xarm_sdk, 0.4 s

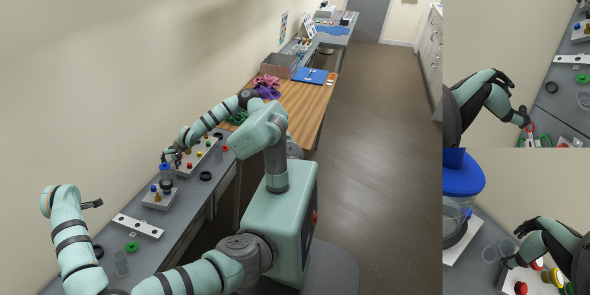R 600 -257 910, 0 0 -100, 100 -8 0, 56, tips 13 5 105, 17 74 105, 3 73 105. L 575 295 1076, 0 0 -100, -90 44 0, 29, tips 13 -11 91, 13 -68 92, 5 -36 62. Base. Camera -52 687 1764, 33 -76 -56, -91 -40 2
right.set_servo_cartesian([600.2, -257.3, 909.9, 179.8, 0.0, 85.3])
right.set_gripper_position(590)
right.move_thumb(12.5, 5.0, 104.6)
right.move_index(17.5, 73.8, 105.4)
right.move_middle(3.3, 73.3, 105.1)
left.set_servo_cartesian([575.0, 295.3, 1076.2, 179.9, 0.1, -116.0])
left.set_gripper_position(302)
left.move_thumb(13.0, -10.7, 90.9)
left.move_index(12.9, -67.6, 91.6)
left.move_middle(5.2, -36.3, 61.9)
base.move(0.0, 0.0, 0.0)

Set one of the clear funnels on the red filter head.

right.set_servo_cartesian([600.2, -258.7, 874.8, 179.8, 0.0, 85.3])
right.set_gripper_position(560)
right.move_thumb(12.5, 7.0, 104.6)
right.move_index(17.5, 71.8, 105.4)
right.move_middle(3.3, 70.3, 105.1)
left.set_servo_cartesian([575.0, 295.5, 1076.1, 179.9, 0.1, -116.0])
left.set_gripper_position(301)
left.move_thumb(12.9, -10.2, 90.8)
left.move_index(13.0, -68.3, 92.0)
left.move_middle(5.2, -36.3, 62.1)
base.move(-0.1, 0.1, 0.0)
